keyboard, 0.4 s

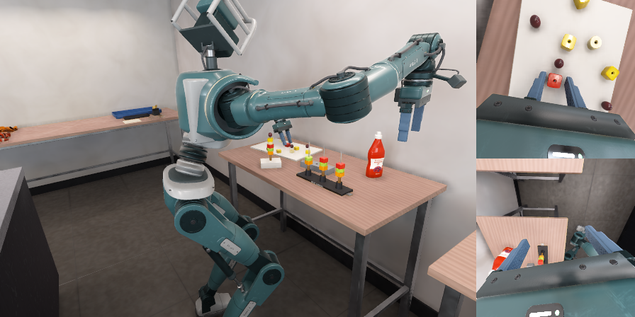R 445 211 723, 0 100 0, -69 0 -72, 110. L 260 481 1557, 26 91 -33, -79 0 -62, 38. Base. Camera 518, -2 34 94, 100 6 0

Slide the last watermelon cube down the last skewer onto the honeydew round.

L> f6
